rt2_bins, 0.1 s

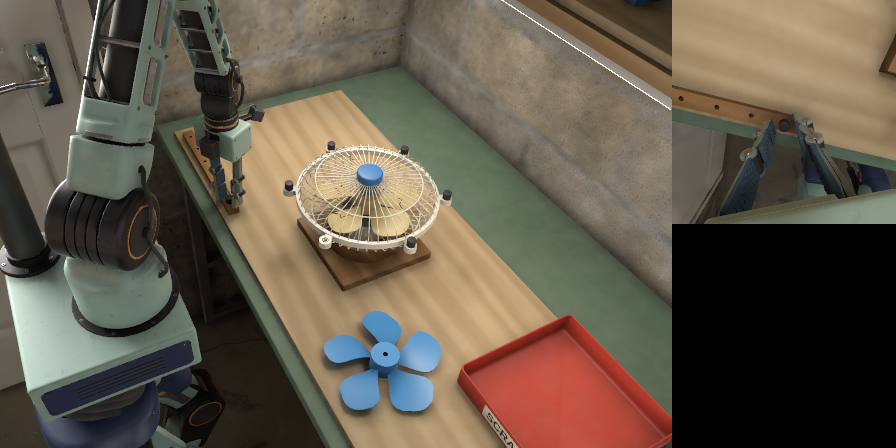R 291 308 48, 0 0 -100, 50 -86 0, 30. Base. Camera 6 -619 913, 36 61 -70, 88 -47 5

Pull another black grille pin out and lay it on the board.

0 128 128 129 128 128 128 197 128 128 128
